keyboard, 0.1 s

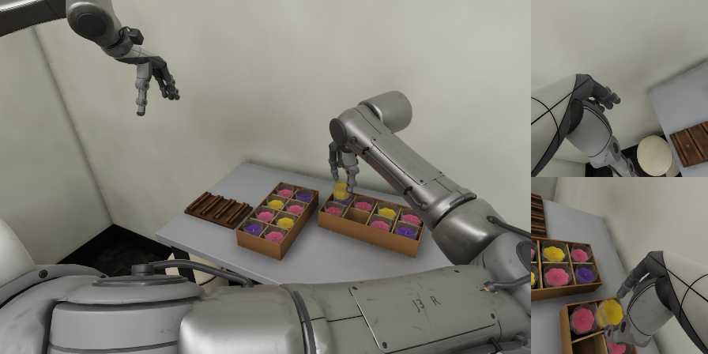R 161 420 656, 1 100 1, -29 -1 96, 30, tips 13 17 134, 16 77 135, 7 49 68, -11 46 60. L -275 225 751, 0 100 0, -33 0 -94, 104, tips 9 10 133, 25 -112 135, 6 -113 135, -11 -113 131. Base. Camera 1339, -3 52 85, 100 6 0

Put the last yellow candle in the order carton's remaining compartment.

R> d6 f4 s11 x15
